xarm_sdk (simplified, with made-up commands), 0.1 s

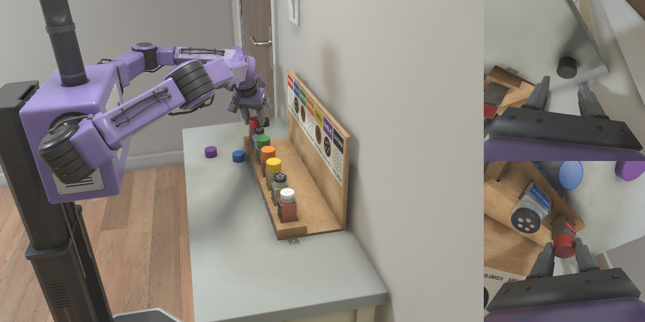R 518 202 108, 18 32 -93, -87 49 0, 40. L 577 396 61, 34 -39 -86, 75 66 1, 54. Base. Camera 340 -1088 660, 9 88 -47, 99 -13 -7
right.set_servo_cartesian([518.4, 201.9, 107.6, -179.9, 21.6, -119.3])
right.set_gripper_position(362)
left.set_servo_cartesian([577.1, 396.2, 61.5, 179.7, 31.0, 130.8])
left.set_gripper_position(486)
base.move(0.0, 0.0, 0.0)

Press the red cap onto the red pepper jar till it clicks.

right.set_servo_cartesian([519.8, 203.5, 90.5, -180.2, 20.9, -119.3])
right.set_gripper_position(1)
left.set_servo_cartesian([578.9, 397.0, 59.8, 179.8, 30.9, 130.9])
